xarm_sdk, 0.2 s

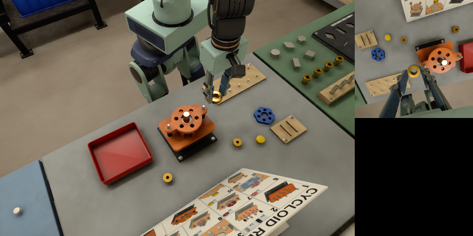R 351 -153 163, 0 -1 -100, -27 -96 1, 39. Base. Camera 566 -515 682, -39 36 -85, 73 69 -4
arm.set_servo_cartesian([350.7, -152.6, 162.7, 179.7, -0.2, -15.6])
arm.set_gripper_position(239)
base.move(0.0, 0.0, 0.0)

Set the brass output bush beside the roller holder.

arm.set_servo_cartesian([365.4, -110.0, 139.8, 180.0, -0.3, -15.6])
arm.set_gripper_position(183)
